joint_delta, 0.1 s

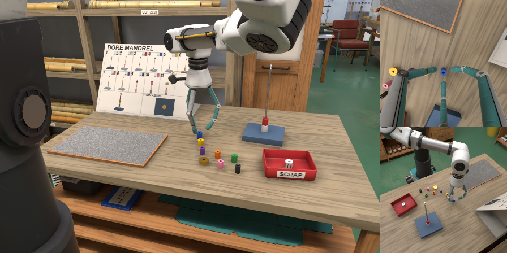R joints 47 22 -65 69 51 -81 61, 620 -164 803, 0 0 -100, 94 -34 0, 43, tips 0 -28 200, 24 14 200, -24 14 199. Torso joints 526. Camera -212 -249 1210, 89 12 -43, 13 -99 -2

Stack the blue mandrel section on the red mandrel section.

R498495498489498508497492t500506500i495497500m505497500
